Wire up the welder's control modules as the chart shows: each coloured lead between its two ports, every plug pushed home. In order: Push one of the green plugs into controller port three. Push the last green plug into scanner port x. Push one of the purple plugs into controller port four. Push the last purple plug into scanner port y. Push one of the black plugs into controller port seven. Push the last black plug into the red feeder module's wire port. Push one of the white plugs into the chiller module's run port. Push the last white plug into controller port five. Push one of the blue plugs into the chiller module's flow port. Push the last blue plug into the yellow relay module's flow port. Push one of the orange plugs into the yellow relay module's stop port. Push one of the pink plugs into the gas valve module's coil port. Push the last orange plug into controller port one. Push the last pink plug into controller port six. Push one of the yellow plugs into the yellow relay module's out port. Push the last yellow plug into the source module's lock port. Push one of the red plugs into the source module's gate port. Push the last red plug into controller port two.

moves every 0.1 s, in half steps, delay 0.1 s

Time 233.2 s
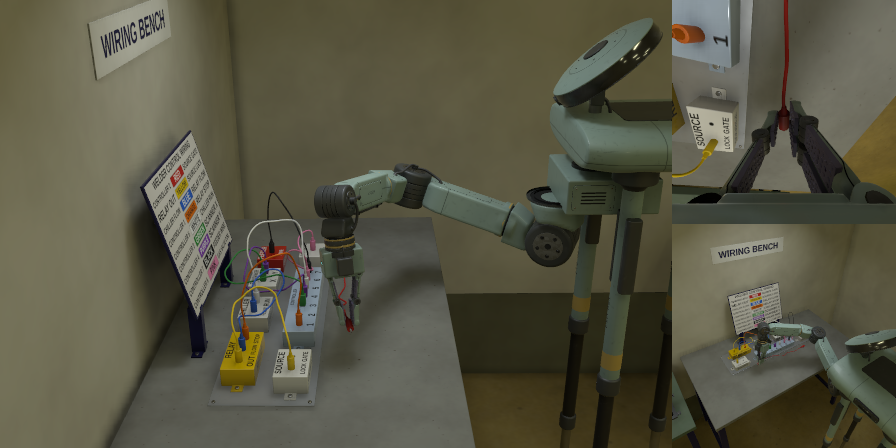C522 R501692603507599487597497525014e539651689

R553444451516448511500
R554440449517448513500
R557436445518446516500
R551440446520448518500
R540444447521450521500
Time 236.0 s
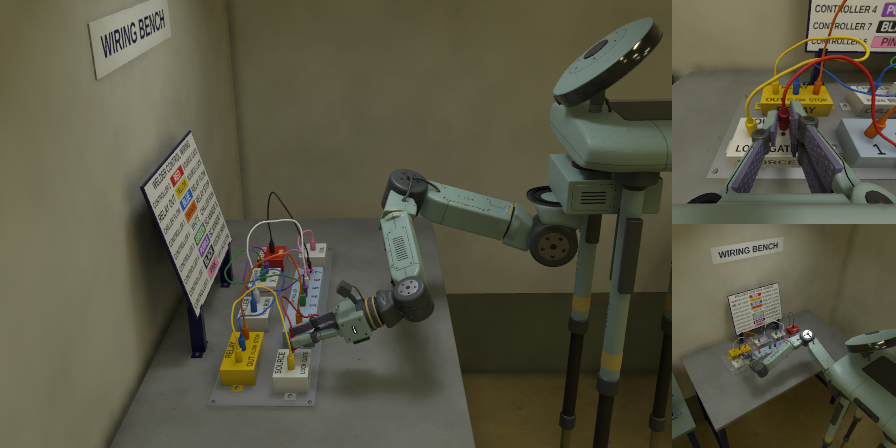C522 R474698589407535506506499600014e534653673

R498510499
R498512499
R501512498
R502510499
R502514501
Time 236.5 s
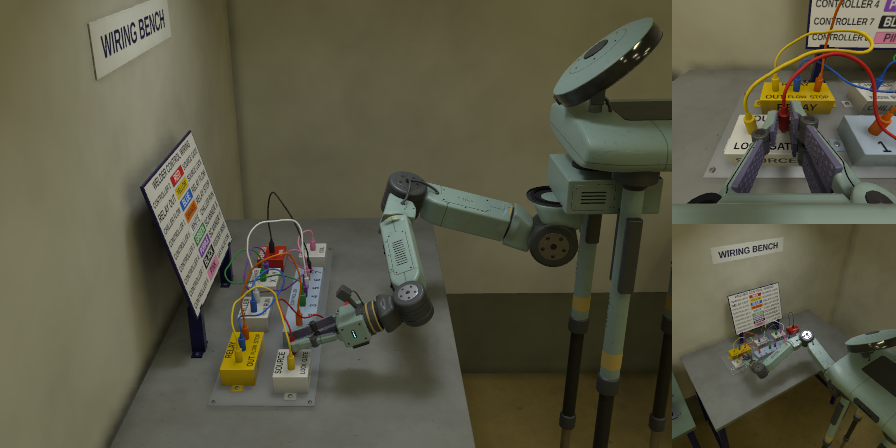C522 R473700589406535506506499600014e534654672

R500516500
R500518500
R500522500
R500526500
R500528500
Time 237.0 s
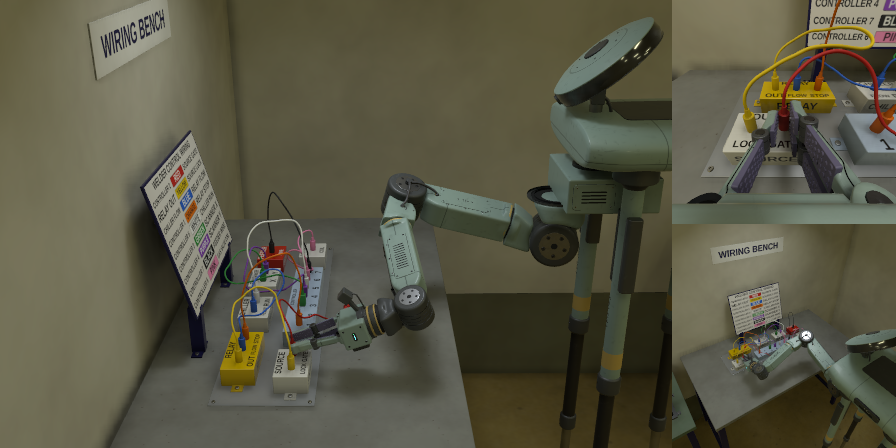C522 R473702589406533506506500600014e534655672

R500524500
hold
hold
R500514500501500498500
R500504500500500500514
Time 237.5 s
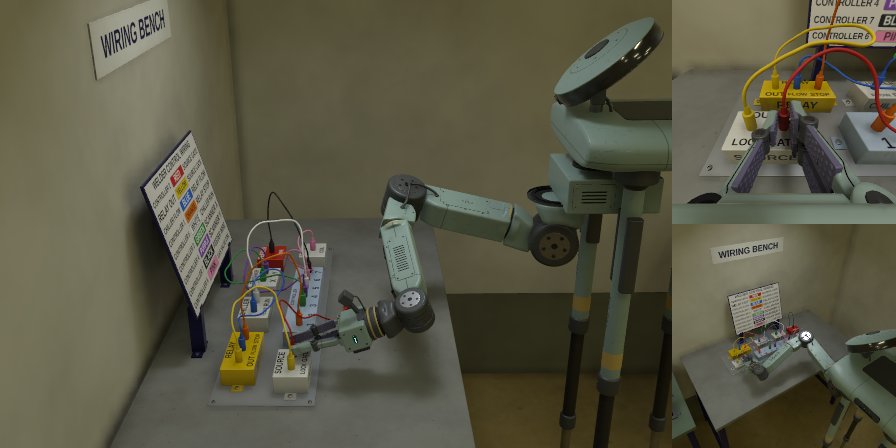C522 R474702589405532506506499600014e533656672

R498500499
hold
hold
R504500501
R523488500e504488495
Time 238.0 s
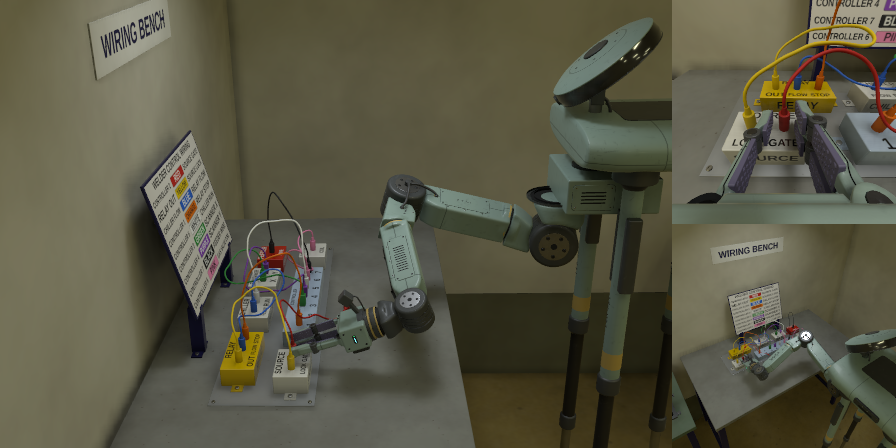C522 R473702589406532506506499600028e533655672

R548476499e506476500
R570464503500494492500e512470518
R582464513500486484500e519464543
R587478524504478472500
R588496533507470460500e525502596
